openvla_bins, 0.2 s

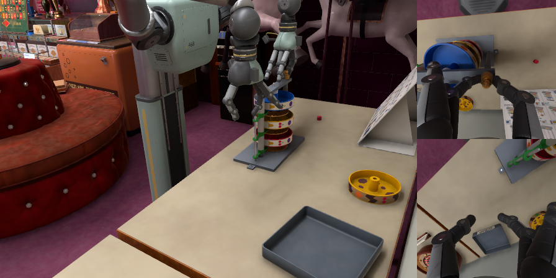R 101 -74 926, 5 90 43, 91 -22 35, 41, tips 0 -30 145, 23 102 129, 0 29 147, -23 98 133. L 279 -238 1214, 4 92 39, 69 -31 66, 16, tips 0 18 144, 23 -87 141, 0 -16 146, -23 -78 145. Base. Camera 1385, -6 -90 -43

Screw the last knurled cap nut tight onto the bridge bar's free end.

128 128 128 128 128 128 83 128 128 128 128 128 128 128 128 128 128 128 128 128 127 128 129 130 130 4 128 128 128 128 128 128 128 128 128 128 128 128 128 128 128
